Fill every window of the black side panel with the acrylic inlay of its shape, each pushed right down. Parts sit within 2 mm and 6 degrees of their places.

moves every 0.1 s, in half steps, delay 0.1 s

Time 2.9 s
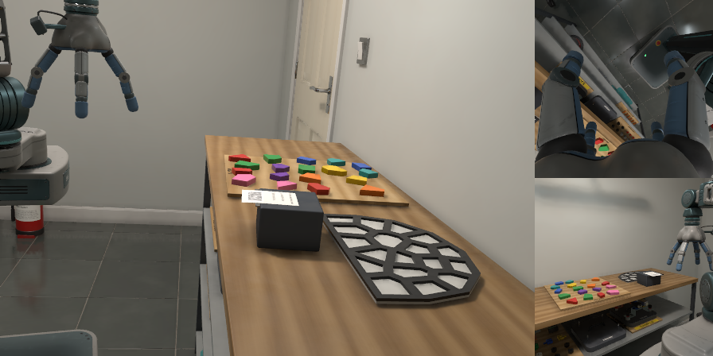C515 R417538502500600500469500595160t500407658i593500658m500593658r407500658e354481531

hold
B500500498
B500500491
B500500482
B500500472
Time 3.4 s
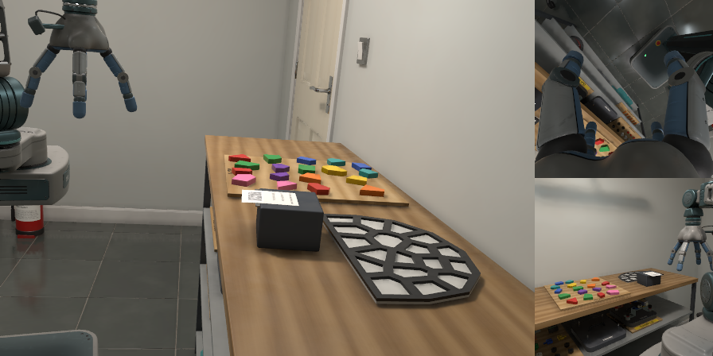C515 R415538500500600500471500596160t500407658i593500658m500593658r407500658e353481531

B500500465
R499500498 B500500457
B500500450
B500500444
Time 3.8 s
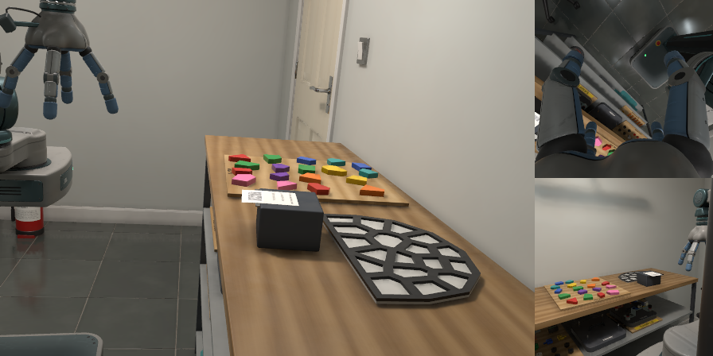C515 R406538490500600500484500599160t500407658i593500658m500593658r407500658e349481530

B500500439
B500500433
B500500428
B500500425
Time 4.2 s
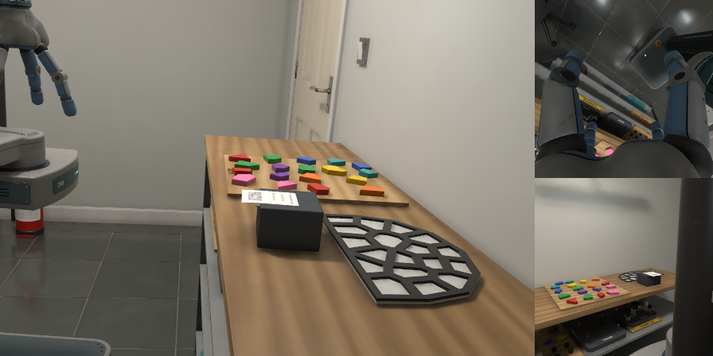C515 R393538480500600500501500600160t500407658i593500658m500593658r407500658e344481529

B500500422
B500500420
B500500419
B500500420
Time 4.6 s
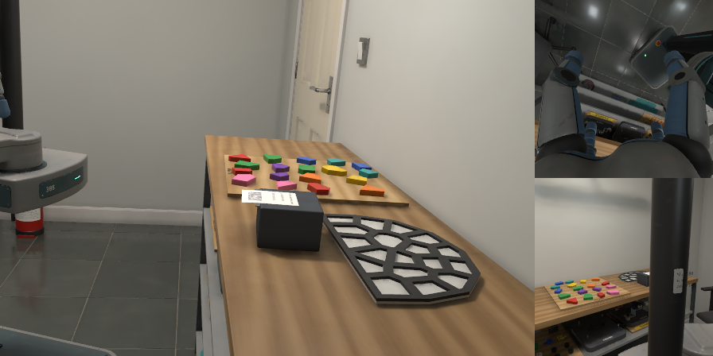C515 R368538469500600500528500596160t500407658i593500658m500593658r407500658e333481529

B500500421
B500500423
B500500426
B500500431
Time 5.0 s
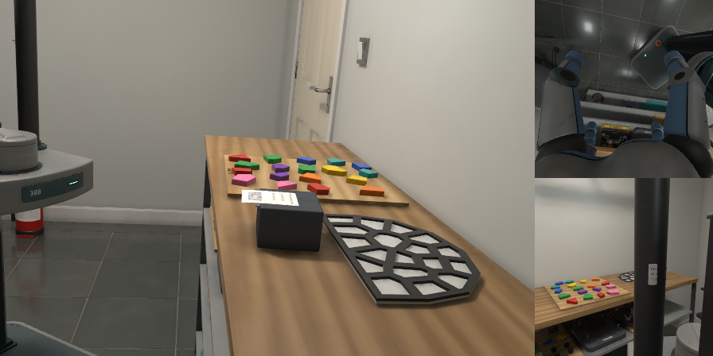C515 R348538465500600500548500588160t500407658i593500658m500593658r407500658e327481531

B500500436
B500500441
B500500447
B500500454
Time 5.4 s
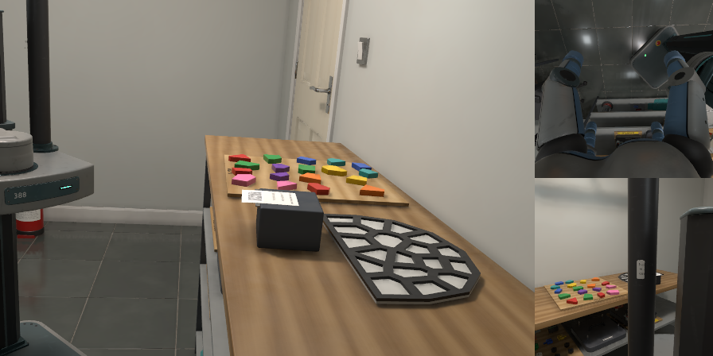C515 R329538465500600500564500577160t500407658i593500658m500593658r407500658e321481535

B500500462
B500500470
B500500478
B500500486
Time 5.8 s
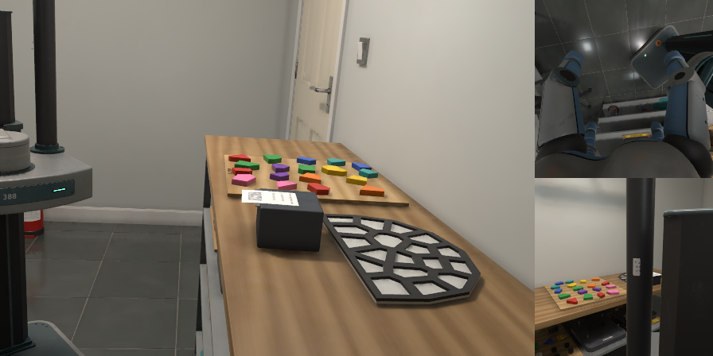C515 R317538468500600500573500569160t500407658i593500658m500593658r407500658e318481538

R503500500 B501500494
B508500494
B520500484
R502500496 B534499471
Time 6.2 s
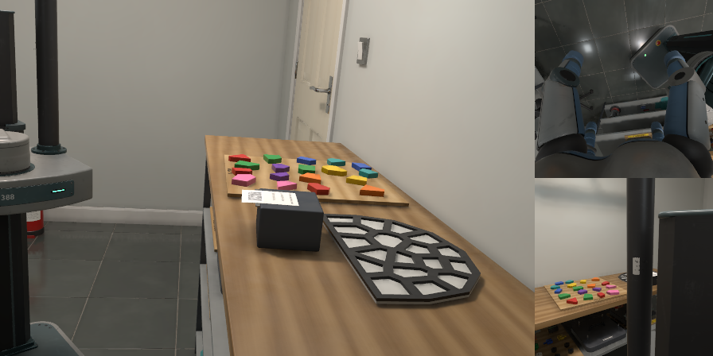C515 R317538466500600500575500566160t500407658i593500658m500593658r407500658e320481535

B546498461
B554498456
B557498454
R500500500 B557498454
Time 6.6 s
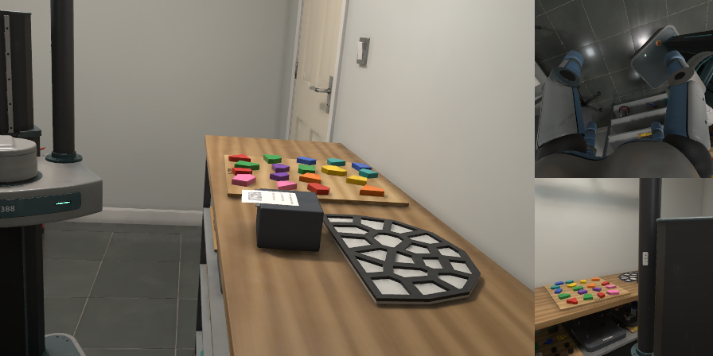C515 R319538451500600500583500556160t500407658i593500658m500593658r407500658e331481520

R498500501 B553498457
B544498464
B533499474
B519500486
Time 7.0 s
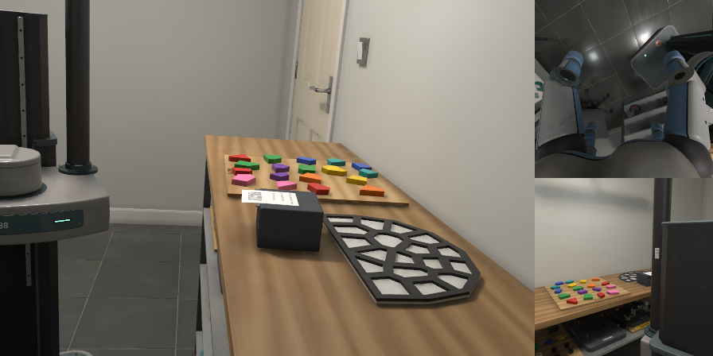C515 R319538439500600500589500546160t500407658i593500658m500593658r407500658e339481506

B507500498
R500498503 B502500506
B503500514
B506500523
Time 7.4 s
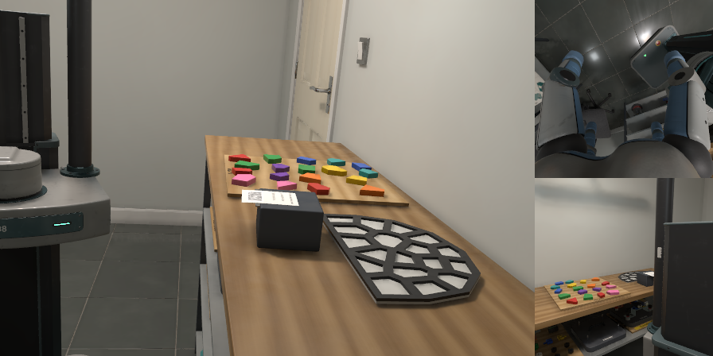C515 R321538437500600500588500547160t500407658i593500658m500593658r407500658e340481504

R502500499 B509500531
B512500538
R502500499 B514500544
B515500551
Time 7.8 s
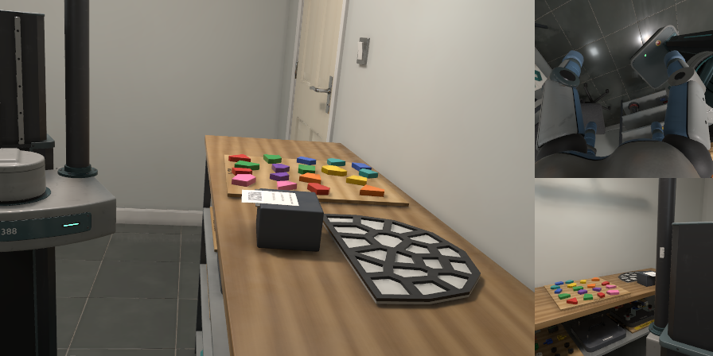C515 R334538427500600500583500556160t500407658i593500658m500593658r407500658e345481496

B517501557
B519501563
R503500498 B521501567
B522501571
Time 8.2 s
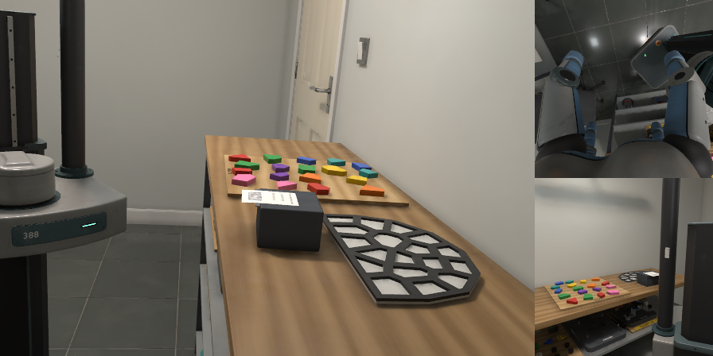C515 R354538417500600500572500569160t500407658i593500658m500593658r407500658e352481488

B523502576
B524502579
B525502580
B525502580
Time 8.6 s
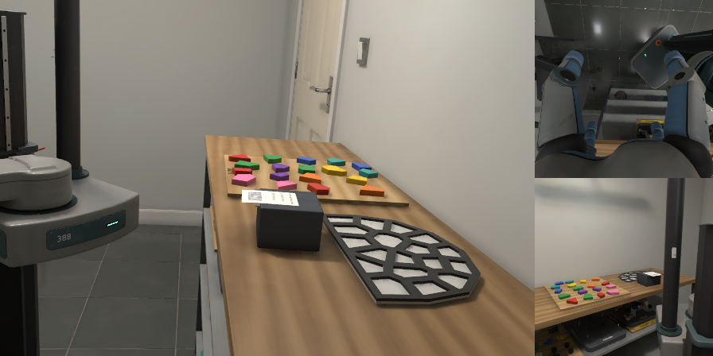C515 R385538407500600500554500584160t500407658i593500658m500593658r407500658e366481477

B525502581
B525502580
B525502579
B524502577
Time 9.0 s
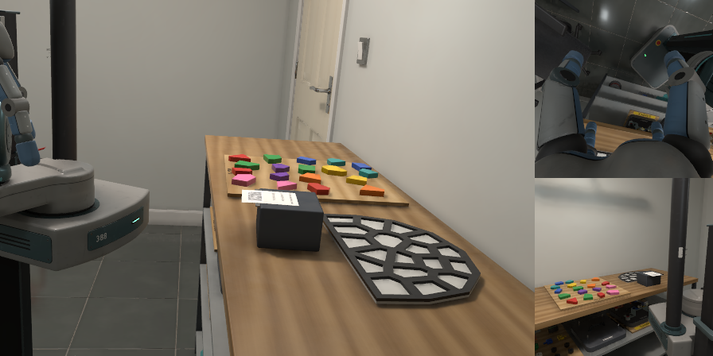C515 R424538406500600500528500596160t500407658i593500658m500593658r407500658e389481467

B523502574
B521502569
B520502564
B519502559
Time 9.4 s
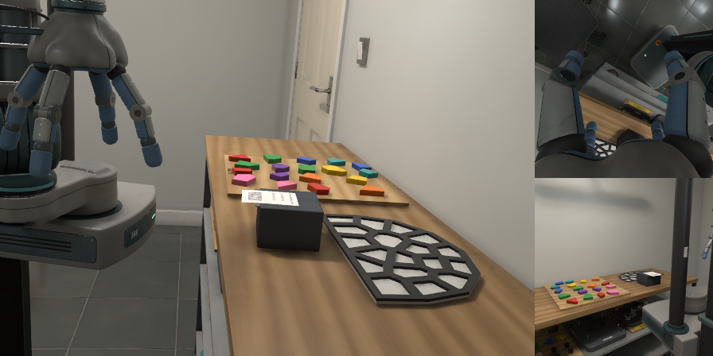C515 R450538412500600500509500600160t500407658i593500658m500593658r407500658e402481464

R498500501 B517501554
B515501548
B513501542
B511501536
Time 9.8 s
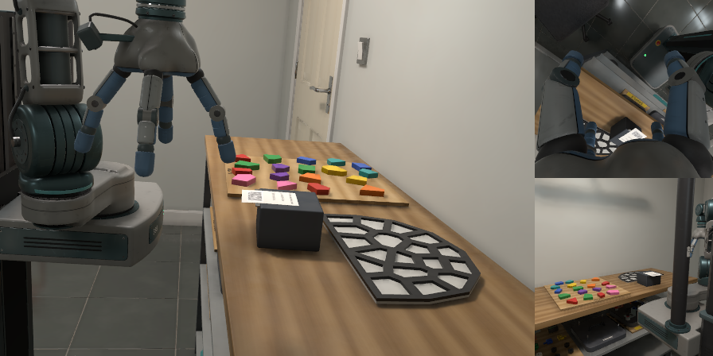C515 R471538421500600500493500600160t500407658i593500658m500593658r407500658e415481465

B509501528
B507501521
R499500498 B504501512
B501501505
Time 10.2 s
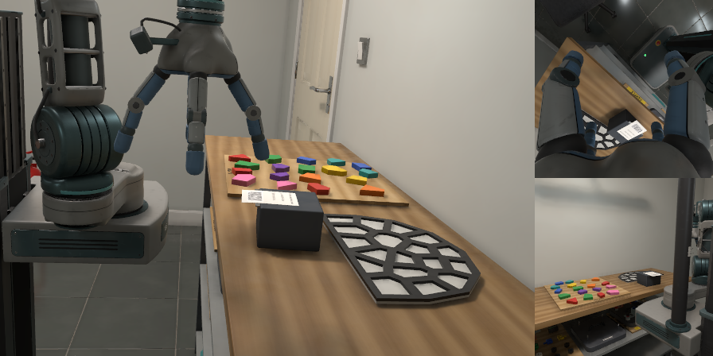C515 R481538426500600500484500599160t500407658i593500658m500593658r407500658e423481466

hold
hold
hold
B500500500
Ri505500498r495500498
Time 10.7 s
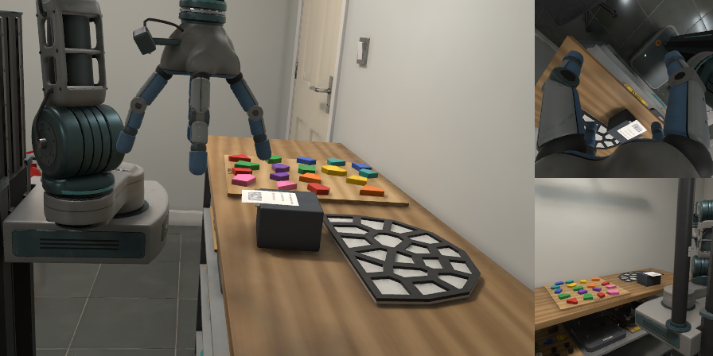C515 R481538426500600500484500599160t500407658i593500658m500593658r407500658e423481466

Ri515500493r485500493
Ri525500485r475500485
hold
Ri514500490r486500490
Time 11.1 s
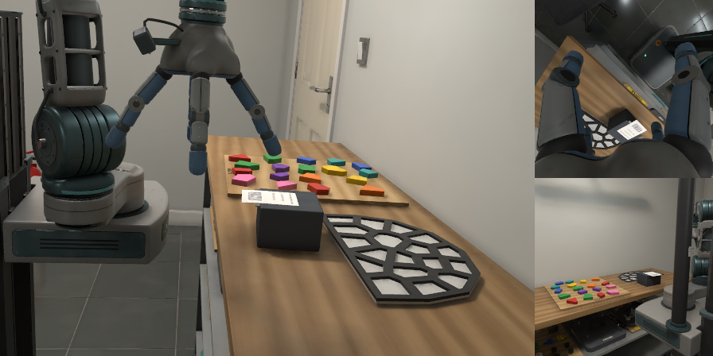C515 R481538426500600500484500599160t500407658i614500646m500593658r386500646e423481466

Ri510500492r490500492
hold
hold
R508500521t500506500m500494500
